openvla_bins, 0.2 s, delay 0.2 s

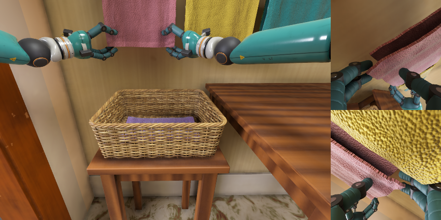R 11 -253 558, -68 -40 62, 37 54 76, 44, tips 0 -31 145, 12 30 146, -12 30 146. L -188 -248 546, 66 -42 62, 35 -56 -75, 44, tips 0 31 145, 12 -30 147, -12 -31 146. Base. Head 0 24. Camera 956, 0 -91 -41

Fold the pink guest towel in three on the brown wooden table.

128 128 127 128 128 128 59 128 131 128 128 125 128 128 126 128 128 128 126 128 128 128 62 128 126 128 128 130 128 128 131 128 128 128 128 128 128
